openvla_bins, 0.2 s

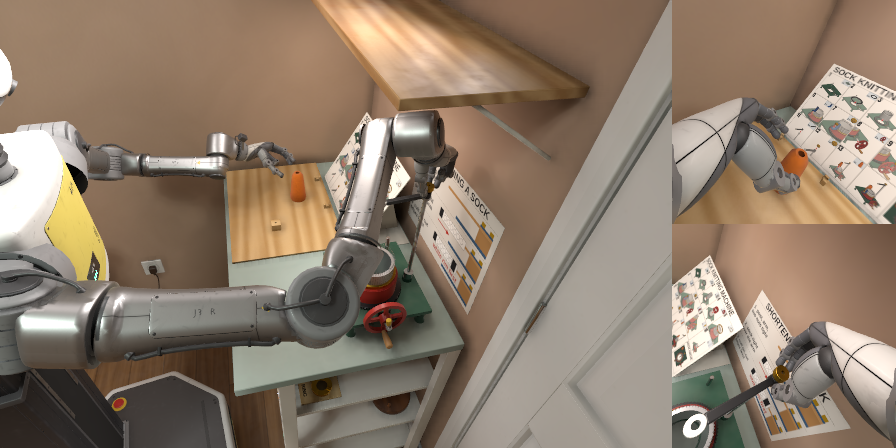R 209 -85 896, 5 69 72, 61 -59 52, 27, tips 15 28 134, 26 72 135, 7 72 135, -11 43 69. L -174 -198 1374, 76 61 22, -29 63 -73, 68, tips 12 -9 133, 26 -93 135, 7 -93 135, -11 -43 71. Base. Camera 898, 4 -75 -66

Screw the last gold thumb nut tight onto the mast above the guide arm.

128 128 129 129 121 121 47 129 131 128 128 126 128 128 126 128 128 128 128 128 128 128 128 128 128 167 128 128 128 128 128 128 128 128 128 128 128 128 128 128 128
